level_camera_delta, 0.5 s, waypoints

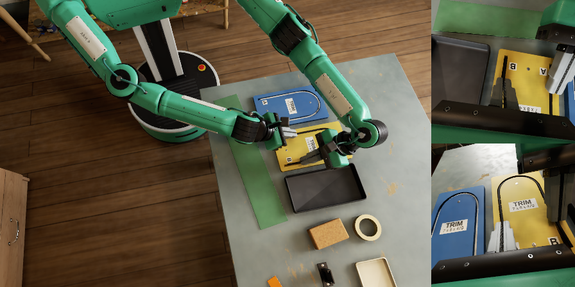R 216 838 337, 78 60 15, 18 0 -98, 3. L 249 838 245, -60 80 -11, -18 -1 98, 3. Camera 1685, -4 94 34, 100 4 0

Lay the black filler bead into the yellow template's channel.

R501500500501501490497 L500500500502500486497
